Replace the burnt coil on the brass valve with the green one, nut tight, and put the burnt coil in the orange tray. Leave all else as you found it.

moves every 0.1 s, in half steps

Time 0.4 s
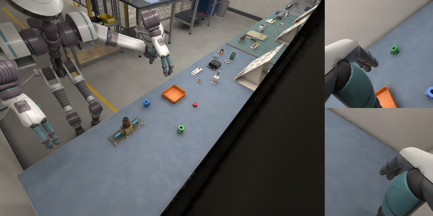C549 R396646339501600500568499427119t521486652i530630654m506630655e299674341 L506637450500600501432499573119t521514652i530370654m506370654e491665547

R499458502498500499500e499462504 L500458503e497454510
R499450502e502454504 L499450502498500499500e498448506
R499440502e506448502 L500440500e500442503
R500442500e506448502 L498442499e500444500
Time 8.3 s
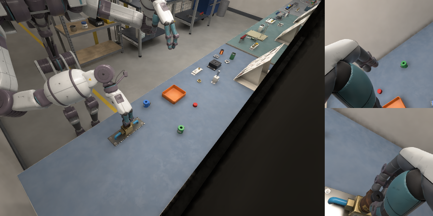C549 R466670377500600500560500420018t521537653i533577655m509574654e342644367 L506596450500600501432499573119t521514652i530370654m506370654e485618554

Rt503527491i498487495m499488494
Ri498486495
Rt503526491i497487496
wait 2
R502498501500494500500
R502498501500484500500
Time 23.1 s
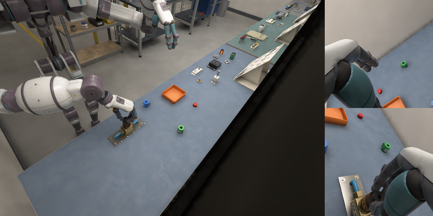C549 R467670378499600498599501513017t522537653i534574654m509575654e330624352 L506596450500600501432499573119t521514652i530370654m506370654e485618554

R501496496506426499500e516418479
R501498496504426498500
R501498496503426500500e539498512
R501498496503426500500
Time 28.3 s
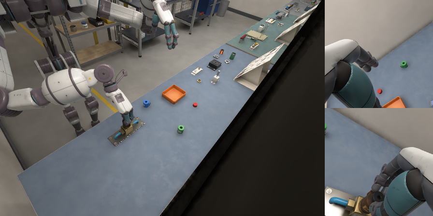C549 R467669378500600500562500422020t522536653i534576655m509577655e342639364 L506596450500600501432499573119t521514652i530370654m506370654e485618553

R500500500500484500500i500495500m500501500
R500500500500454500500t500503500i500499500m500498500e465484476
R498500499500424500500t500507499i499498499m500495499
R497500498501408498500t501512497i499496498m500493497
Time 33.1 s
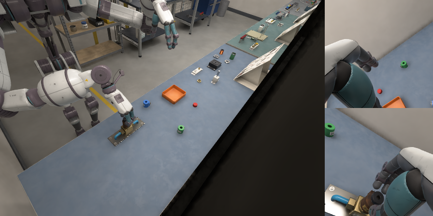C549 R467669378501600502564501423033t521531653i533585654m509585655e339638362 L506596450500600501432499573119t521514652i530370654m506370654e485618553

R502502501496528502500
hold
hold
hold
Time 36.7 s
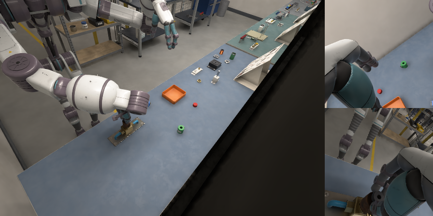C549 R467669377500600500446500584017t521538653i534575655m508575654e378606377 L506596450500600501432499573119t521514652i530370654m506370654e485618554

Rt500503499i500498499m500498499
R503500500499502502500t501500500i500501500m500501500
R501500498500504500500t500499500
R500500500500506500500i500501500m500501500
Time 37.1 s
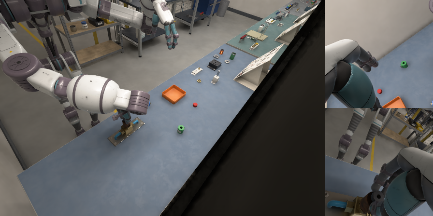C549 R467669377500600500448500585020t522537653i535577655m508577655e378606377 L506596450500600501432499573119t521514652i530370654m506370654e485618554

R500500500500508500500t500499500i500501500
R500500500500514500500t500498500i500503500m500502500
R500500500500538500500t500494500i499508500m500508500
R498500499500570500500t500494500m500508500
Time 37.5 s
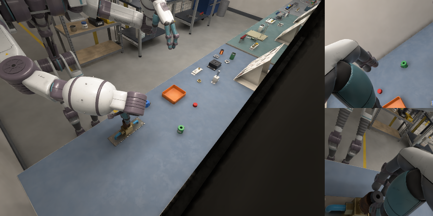C549 R467669378499600499466500594029t521533653i534582655m508582655e375608374 L506597450499600500432499573119t521514652i530370654m506370654e485618554

R497502498500596500500t500496500e399532428
R496500495500610497500t500499500i500501500
R497498498500612497500e372528427
R497496500502606497500m501500500
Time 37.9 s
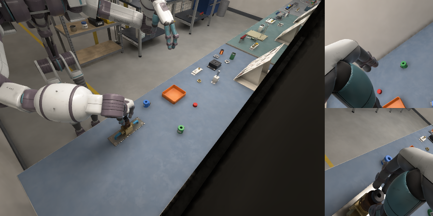C549 R467669377498600498540503592034t521531653i534585655m508585655e354614360 L506596450500600501432499573119t521514652i530370654m506370654e485618554

R500496503502598497500e392508450
R500500503501588496500
R500500500501580496500
R500498500501576496500
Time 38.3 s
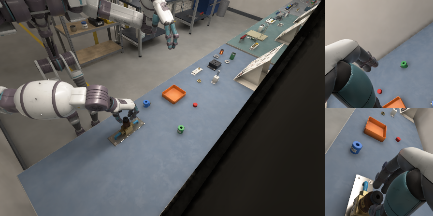C549 R467669377498600499585502552034t521531653i534585655m509585655e337613351 L506596450499600500432499573119t521514652i530370654m506370654e485618553

R499500502501576496500e453510489
R499500504500576497500e466550504
R499504504498576499500e480586520
R500504503498580499500e496608538
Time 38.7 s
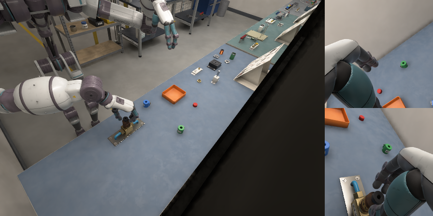C549 R467669378499600501600501501034t521531653i534585655m509585655e330622351 L506597450499600501432499573119t521514652i530370654m506370654e485618554

R501500498498588499500e512590540
R500498500497596500500
R500500503494604501500
R503498502494606501500
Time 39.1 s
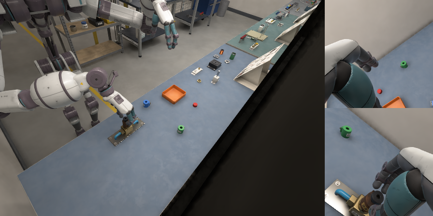C549 R467669378500600502577501437034t521531653i534585655m509585655e335635359 L506596450500600501432499573119t521514652i530370654m506370654e485618553

R503500502494576501500
R502500501496534502500
R500500500496508502500
hold
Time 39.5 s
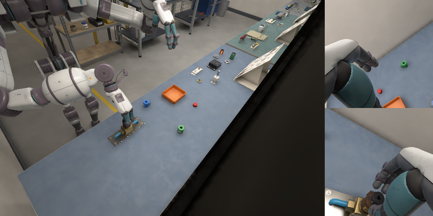C549 R467669378501600500559500420034t521531653i534585655m509585655e342638364 L506596450500600501432499573119t521514652i530370654m506370654e485618553

Ri500498500m500498500
Rt500504500i500495500m500495500
R499502502i500494500m500494500
R500502500500498500500t500504500i500494500m500494500
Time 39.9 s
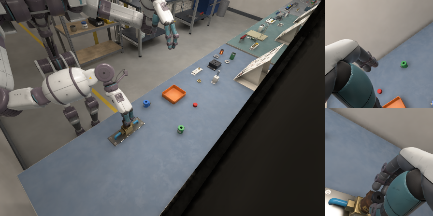C549 R467669378500600500560500420025t521534653i534580655m509580655e342638364 L506596450500600501432499573119t521514652i530370654m506370654e485618553

Rt500504500i500494500m500494500
R498498499500496500500i500494500m500494500
R498500499500496500500t500499500i500494499m500499499
R500500500500492500500t500501500i500498500m499498499
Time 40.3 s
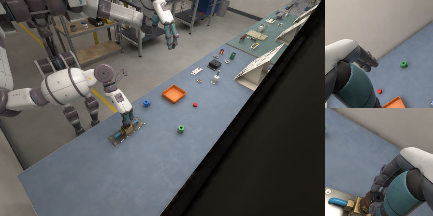C549 R467669378500600500562500421020t522535653i534575655m509576655e342638363 L506596450500600501432499573119t521514652i530370654m506370654e485618553

R499500502500486500500t500506498i499497498m499496498e490490490
R499500502502460501500t500511497i499496498m500495498
R498500499502430501500t500509498
R498498499503410500500t500509498i499495498m500495498
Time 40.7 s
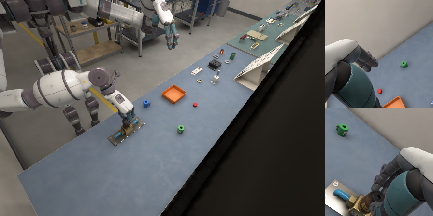C549 R467669378499600499585501448018t522537653i534575654m509576654e337636360 L506596450499600501432499573119t521514652i530370654m506370654e485618553

R498498499501402498500t500510498i499494499e449450458
R500498500502404497500m499494498e462406448
R500498497504414498500e479386451
R498498496506424499500e496406469
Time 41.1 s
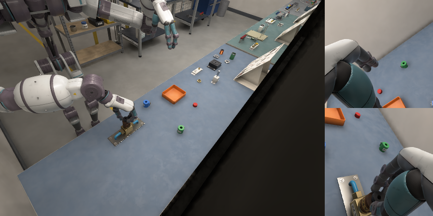C549 R467669378499600498600501509017t521537653i534575655m509575654e330620351 L506596450500600501432499573119t521514652i530370654m506370654e485618554

R499498494506426499500t501510497i498494498e510442487
R501498496504426498500
R501498496503428500500
R500500497503428500500
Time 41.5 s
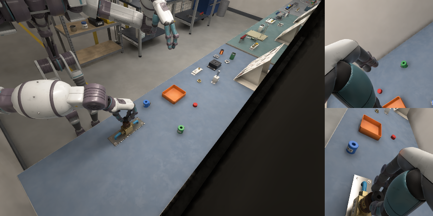C549 R466669378500600499582500557017t522538653i534576655m508575654e334614350 L506596450500600501432499573119t521514652i530370654m506370654e485618554

R501498498502422501500e563508526
R501500498502412501500
R502500497502406501500
R501500498502398501500e614480555
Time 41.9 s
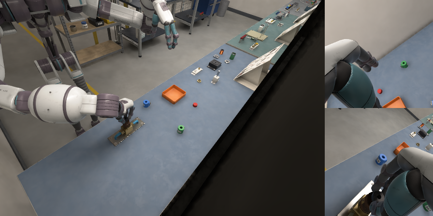C549 R466669378501600500533499594017t522538652i534576655m508575654e348615357 L506596450500600501432499573119t521514652i530370654m506370654e485618553

R501500498499392502500
R501498498498386503500
R503500500498382503500e629456589
R503498500498410503500
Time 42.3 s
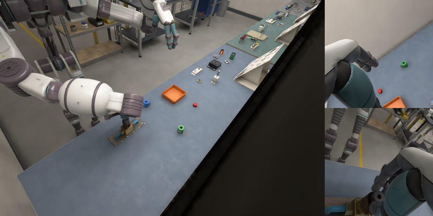C549 R467669377501600501455500589017t522538652i534576655m508575654e372609372 L506596450500600501432499573119t521514652i530370654m506370654e485618553

R502498501498456503500
R500498500498488503500t498509498i499492497m500495498
hold
Rt499507498i499494498m501497499
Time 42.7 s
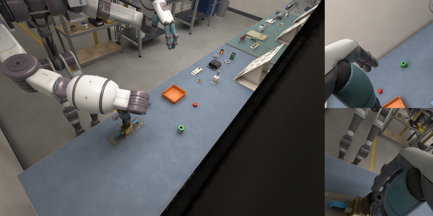C549 R466669377500600500446500584017t521537653i534575654m508575654e378607376 L506596450500600501432499573119t521514652i530370654m506370654e485618553

Rt500504499i499498499m500498499
Rt501500500i500501500m500499500
R501500498500502500500t501500500m499500500
R501500498500504500500t501499500i500501500
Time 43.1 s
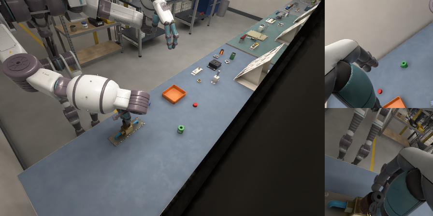C549 R467669377500600500447500585020t521537653i534577655m508576655e378606377 L506596450500600501432499573119t521514652i530370654m506370654e485618553

R500500500500508500500m500501499
R500500500500512500500t501498500i499501500m500501499
R498500499500534500500t500495500i499506500m500506499
R498502499500564500500t500494500i500510500m500508500e438520453
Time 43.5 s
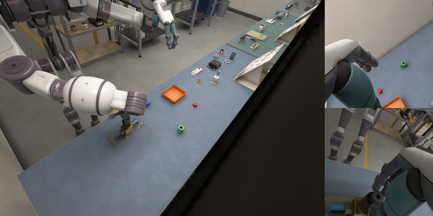C549 R467669377500600499463500593027t522533653i533581655m508580654e375608374 L506597450499600501432499573119t521514652i530370654m506370654e485618553

R497502498500592500500
R498500496500608500500t500499501i500503500e382530424
R497498498501612498500t500501500i500499500m501501500
R497498500502608497500i500498500
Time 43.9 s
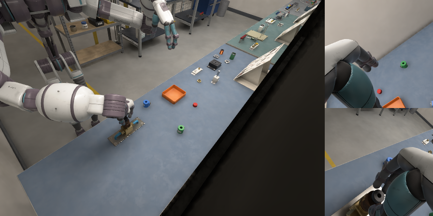C549 R467669377498600498536502593034t522531653i534586655m509585654e355613360 L506596450499600501432499573119t521514652i530370654m506370654e485618554

R499496502501602496500e387500444
R499500502501590496500e407480454
R499496502501580496500
R499502502501574496500
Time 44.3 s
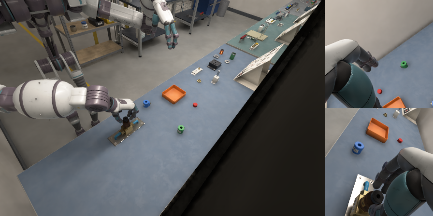C549 R466669377498600499584502555033t522531653i534585655m509585654e337610351 L506596450499600500432499573119t521514652i530370654m506370654e485618554

R500500503501572496500
R500500503500572497500e464514490
R500500503500570497500e474556505
R499504504498572499500e486594522
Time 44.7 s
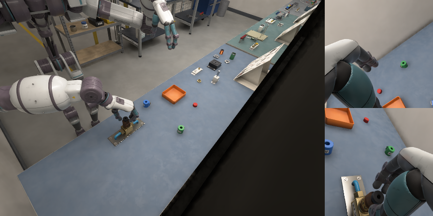C549 R466669378499600501600501507033t522531653i534585655m509585654e330613349 L506597450499600501432499573119t521514652i530370654m506370654e485618553

R502500501498584499500e504616541
R502502501497594500500e524606548
R500504500497604500500
R502498501494610501500
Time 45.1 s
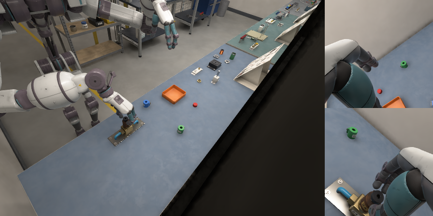C549 R466669377500600502582501443033t522531653i534585655m509585654e333633357 L506596450500600501432499573119t521514652i530370654m506370654e485618553

R502498504494592501500
R502500504494552501500
hold
hold
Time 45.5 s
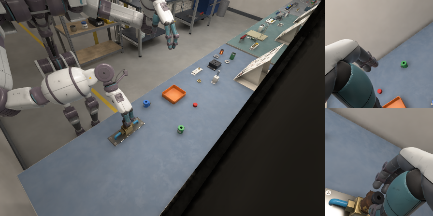C549 R467669378501600500559500420033t522531653i534585655m509585654e342637363 L506596450500600501432499573119t521514652i530370654m506370654e485618553

hold
hold
Ri500498500m500499500
Rt499503500i500495500m500496500
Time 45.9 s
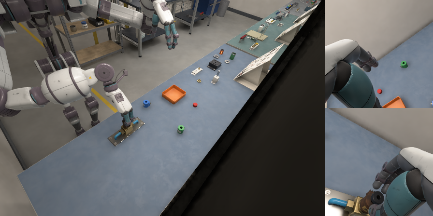C549 R467669378500600500560500420032t522531653i534584655m509585654e342636363 L506596450500600501432499573119t521514652i530370654m506370654e485618553

R499502502502498501500i500494500m500495500
R499500502502496501500t500503500i500494500m500495500
R500500500500496500500t500503500i500494499m500495500
R500500500500496500500t500503500i500494499m500495500
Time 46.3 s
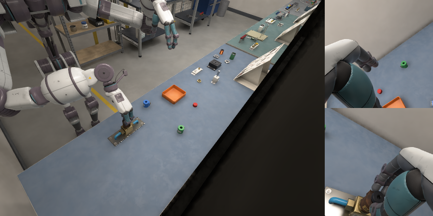C549 R467669378500600500561500421022t521535653i534577655m509578654e342636363 L506596450500600501432499573119t521514652i530370654m506370654e485618553

R500500500500492500500t500503500i500499500m500495500
R500500500500482500500t500499500m499500500e484490488
R500500500500454500500t500503499i499498499m500499499
R498500499501426498500t500507498i499496498m500497498
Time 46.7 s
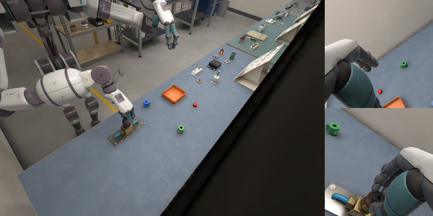C549 R467669378499600499578500437020t522536653i534576654m509577654e339634360 L506596450499600501432499573119t521514652i530370654m506370654e485618554

R497500498501408498500t501508498i499496499e441476465
R500500497503402500500t500508498m500496498e450440457
R500498497504406498500t500508498i499495499m500495498e466402452
R500496497504416498500e484390458
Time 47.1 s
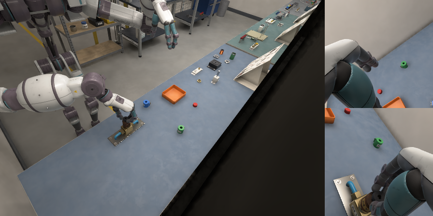C549 R466669378499600498600501498018t522538652i533576654m509576654e330623352 L506596450500600501432499573119t521514652i530370654m506370654e485618554

R500498497504426498500e499414474
R501498496504430498500e513450490
R501498496506428499500
R500498497504428501500
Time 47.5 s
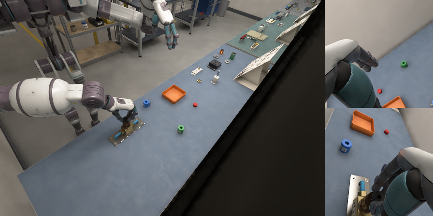C549 R466669378500600499588500548017t523538652i533575654m509576654e332611349 L506596450500600501432499573119t521514652i530370654m506370654e485618554

R501498498503426500500
R501498498502422501500
R501498498502412501500e583502536
R501498498502404501500
